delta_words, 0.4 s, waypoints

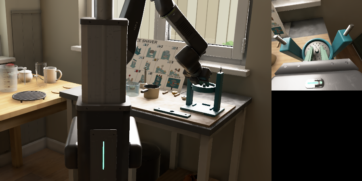R 322 360 1454, 50 61 62, 78 0 -62, 23. Base. Camera 505, 1 27 96, 100 -3 0

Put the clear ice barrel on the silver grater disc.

R left 8 up 13 near 8 cw 1 tipright 1 open 4 B500500500
